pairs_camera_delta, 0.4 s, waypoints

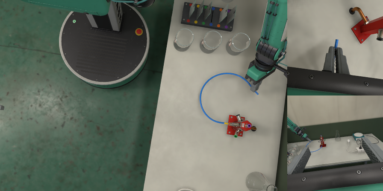R -383 87 708, 97 25 5, -24 95 -19, 110. L 431 -30 1100, 5 63 78, -81 48 -34, 4. Camera 1169, 0 -10 -99

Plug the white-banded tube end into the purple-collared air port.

R: position x=+0 y=+0 z=+0 rotation rx=+0.0 ry=+0.0 rz=+0.0 | L: position x=-7 y=+20 z=-48 rotation rx=-0.7 ry=-19.5 rz=-15.9 grip=-4
